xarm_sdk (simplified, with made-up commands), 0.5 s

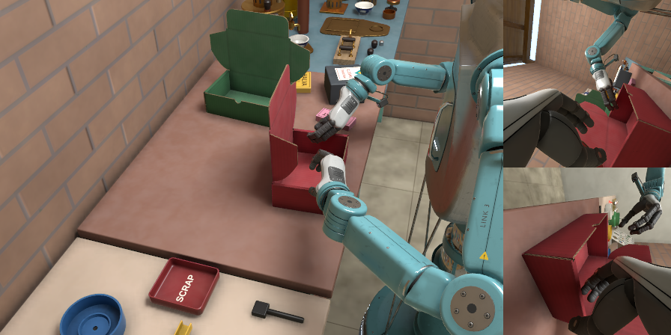R 431 -119 74, 71 -2 -71, 3 100 0, 36, tips 14 20 124, 21 72 125, 4 70 124. L 378 129 130, 53 -48 -70, -1 82 -57, 36, tips 15 -21 125, 21 -72 126, 5 -72 126. Base. Camera 215 942 849, 28 -72 -64, -95 -32 -5
right.set_servo_cartesian([431.3, -118.8, 74.0, -179.9, 44.9, 178.4])
right.set_gripper_position(315)
right.move_thumb(13.8, 20.2, 124.2)
right.move_index(21.1, 71.7, 125.0)
right.move_middle(3.7, 69.9, 124.3)
left.set_servo_cartesian([378.0, 128.6, 130.5, -140.5, 25.6, -159.9])
left.set_gripper_position(316)
left.move_thumb(15.4, -21.3, 124.7)
left.move_index(21.1, -72.2, 125.9)
left.move_middle(4.5, -71.8, 125.7)
base.move(0.0, 0.0, 0.0)

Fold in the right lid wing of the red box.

right.set_servo_cartesian([422.6, -158.1, 108.4, -192.4, 32.3, 166.0])
right.set_gripper_position(442)
right.move_thumb(15.0, 13.4, 124.4)
right.move_index(21.1, 79.2, 125.6)
right.move_middle(3.7, 78.5, 125.4)
left.set_servo_cartesian([389.3, 106.9, 98.5, -158.0, 38.1, -168.6])
left.set_gripper_position(318)
left.move_thumb(15.6, -21.6, 124.9)
left.move_index(21.0, -71.8, 125.9)
left.move_middle(4.6, -71.4, 125.7)
base.move(0.1, 0.0, 0.0)
